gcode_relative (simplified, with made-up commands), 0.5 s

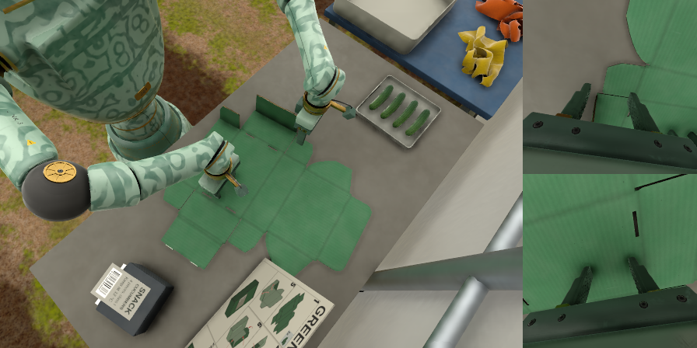R 475 -80 15, 0 0 -100, 0 -100 0, 59. L 592 167 61, 0 -8 -100, 0 -100 8, 60. Base. Camera 709 -260 813, -19 31 -93, 84 54 1

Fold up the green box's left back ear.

T1 G91 G1 X0.0 Y0.0 Z0.0 A0.0 B0.0 C0.0 S60.1
T2 G91 G1 X2.9 Y-18.3 Z-44.5 A0.2 B-0.3 C0.5 S60.2
